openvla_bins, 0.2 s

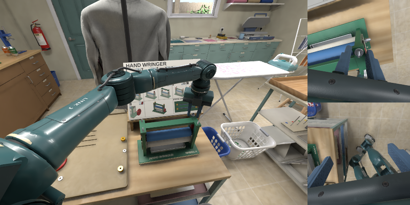R 391 123 202, 0 80 59, 42 54 -73, 110. L 181 52 561, 0 80 60, 94 20 -27, 28. Base. Head 21 36. Camera 574, 0 -80 -59

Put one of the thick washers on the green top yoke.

128 128 128 128 128 128 255 128 119 121 128 128 128 66 128 128 128 128 128
